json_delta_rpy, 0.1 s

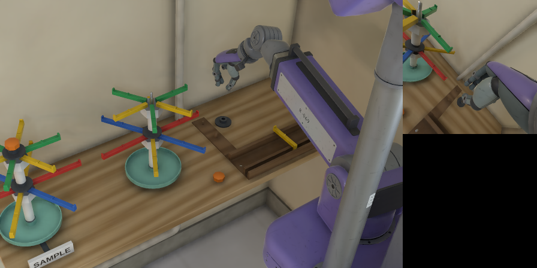R 638 -53 262, 3 0 -100, 96 26 2, 17, tips 15 32 122, 24 63 123, 7 63 123, -9 32 78, -18 33 70. Base. Camera -457 808 1297, 61 -44 -66, -56 -83 3

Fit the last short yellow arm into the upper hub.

{"arm": {"position": {"x": -14.3, "y": -15.5, "z": -15.0}, "rotation": {"roll": 0.1, "pitch": 0.0, "yaw": 6.0}}}
